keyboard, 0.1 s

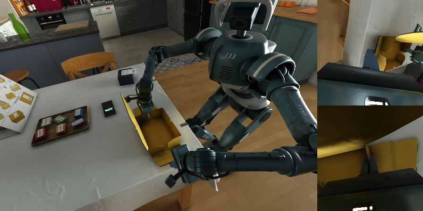R -141 604 586, -20 98 -8, -38 0 92, 2. L 4 562 298, -40 81 43, -32 -56 77, 0. Base. Camera 1392, -6 66 75, 100 9 0

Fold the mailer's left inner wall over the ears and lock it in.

R> f1 x2 L> a4 r9 w10 k3 l1
